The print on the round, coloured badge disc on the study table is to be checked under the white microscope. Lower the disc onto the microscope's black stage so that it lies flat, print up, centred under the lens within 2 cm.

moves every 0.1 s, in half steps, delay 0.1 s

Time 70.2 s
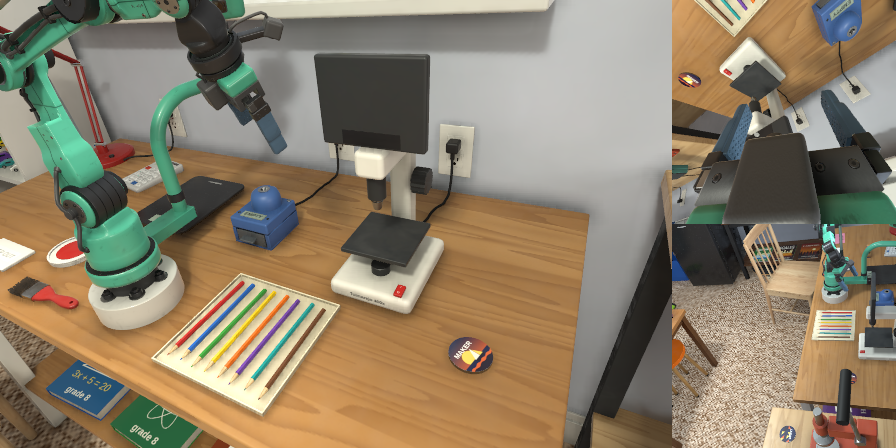C532 R474548379519592535442481580076

hold
R505508491495494496500
R513520479488484490500
R519528469482476484500
R521532466477474483500
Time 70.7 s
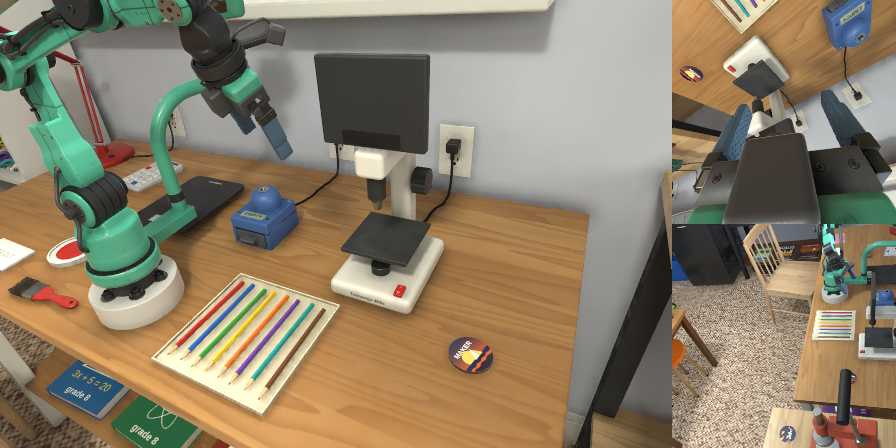C532 R476551376521593532436489576076

R523532464476472485500
R523534464476472485500
R524532465478472486500
R523532467478472486500
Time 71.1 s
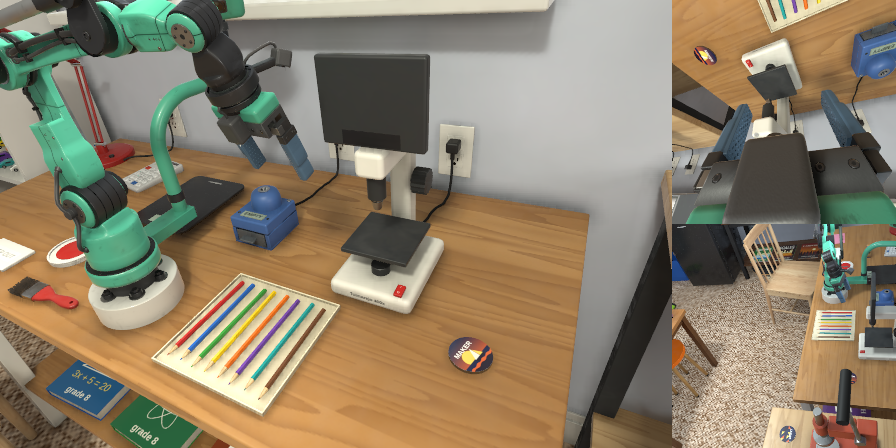C532 R481557369526594521422508562076

R524532468476470488500
R524534468476472488500
R525532471475472489500
R526532472475472489500
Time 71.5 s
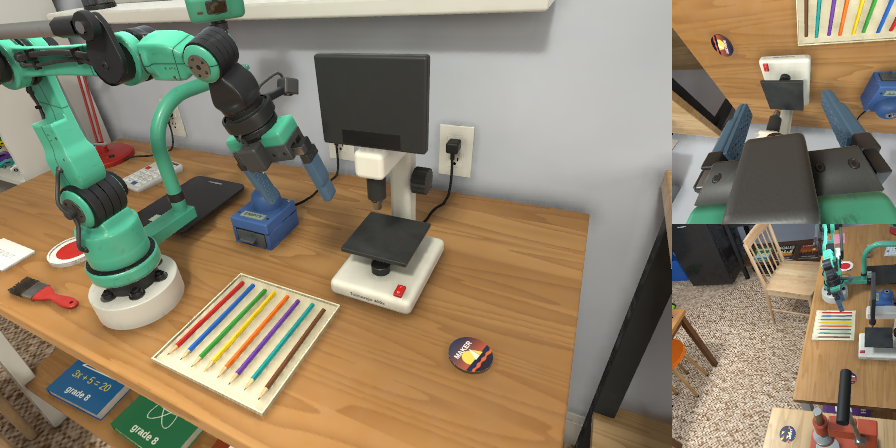C532 R486564362532594512413524542076

R526532472475470489500
R526532475477472490500
R529532475474472491500
R529532478475472492500
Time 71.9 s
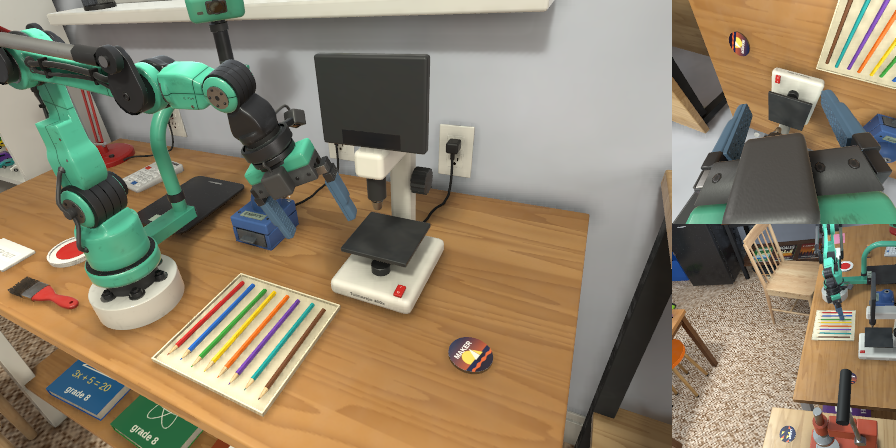C532 R492571357537593502409537517076

R528532479474472494500
R530530483474472494500
R531530485474472494500
R533530486473472495500
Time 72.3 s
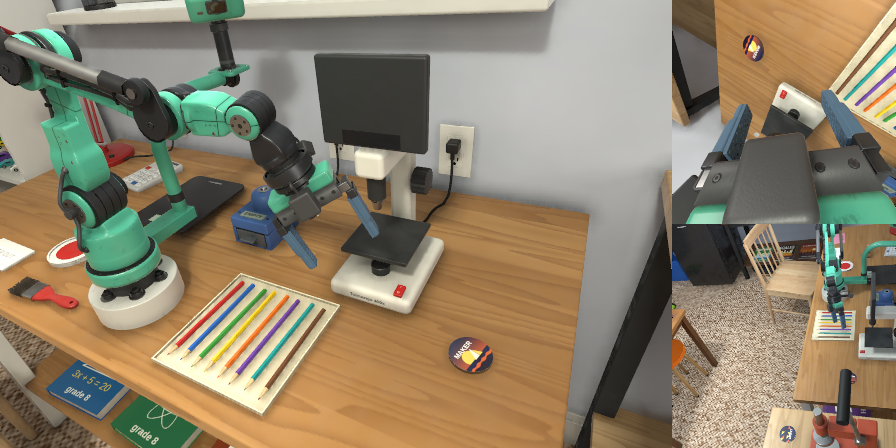C532 R498578353543590493410542490076

R533530489473474495500
R535530493473472495500
R535528496474472496500
R537528497473472498500
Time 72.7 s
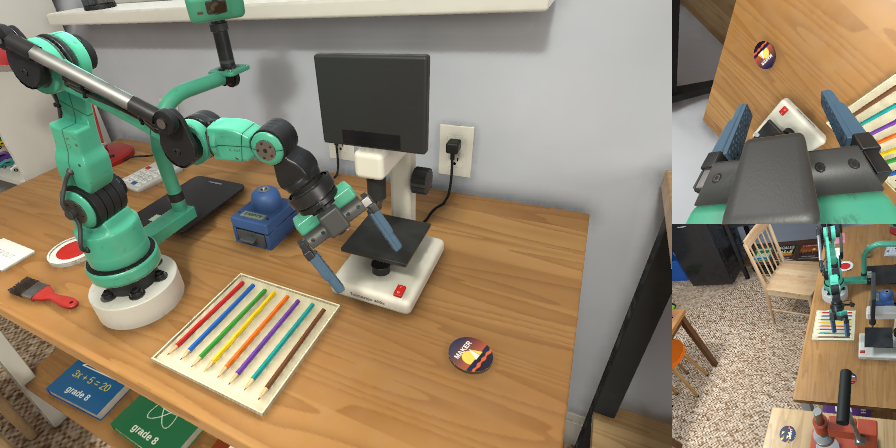C532 R505584351549586485416541465076

R537528500471474497500
R537528500471474497500
R535528499473474498500
R535528496472474499500
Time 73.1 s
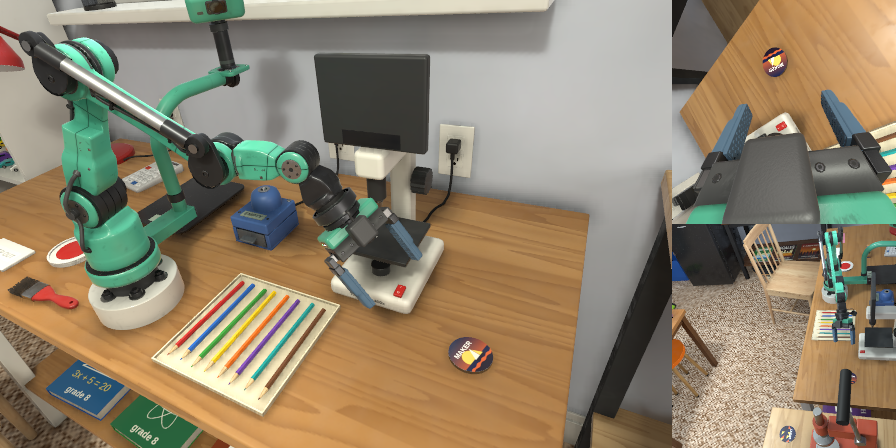C532 R513590351554581478426533442076

R535528496472474499500
R535528496472474499500
R534528495472474499500
R533526492470476501500
